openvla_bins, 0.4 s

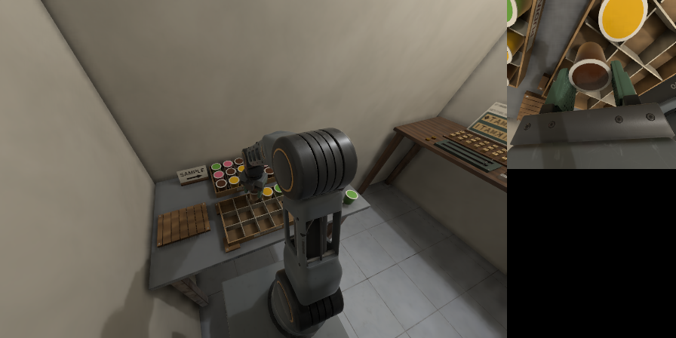R 2 92 716, 0 72 70, 90 29 -31, 50. Camera 662, 0 -72 -70

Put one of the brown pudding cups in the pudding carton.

128 147 146 128 128 128 129
